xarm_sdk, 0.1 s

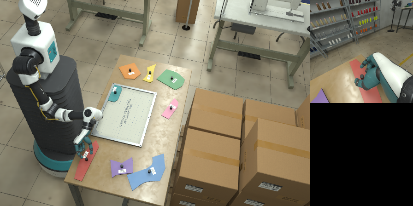R 415 -448 65, 49 -53 -69, -74 -67 0, 23, tips 15 20 124, 15 73 126, 6 43 74, -10 40 66, -21 39 60. Base. Camera 837 -1140 1517, -7 62 -78, 97 21 8
arm.set_servo_cartesian([414.9, -447.8, 64.8, -179.6, -46.2, -48.2])
arm.set_gripper_position(207)
arm.move_thumb(15.1, 20.1, 124.2)
arm.move_index(15.3, 73.4, 125.5)
arm.move_middle(6.2, 43.5, 74.1)
arm.move_ring(-9.8, 40.0, 65.9)
arm.move_little(-21.4, 38.8, 59.6)
base.move(0.0, 0.0, 0.0)

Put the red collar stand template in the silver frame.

arm.set_servo_cartesian([410.5, -452.1, 48.0, -180.3, -46.2, -50.2])
arm.move_thumb(15.4, 20.0, 124.1)
arm.move_index(15.3, 73.1, 125.6)
arm.move_middle(6.2, 43.7, 73.7)
arm.move_little(-20.8, 39.0, 59.3)
base.move(0.1, 0.0, 0.0)
